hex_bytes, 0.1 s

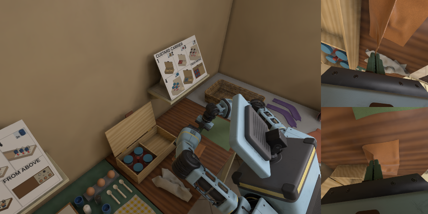R 259 1044 945, -36 92 -13, 76 21 -62, 2. L 104 1042 753, -36 92 -14, 76 21 -62, 2. Base. Camera 1141, 0 65 76, 100 0 0

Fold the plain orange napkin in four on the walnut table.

81185381D8628127B2FFF81086282385D8037CCFF9800800800
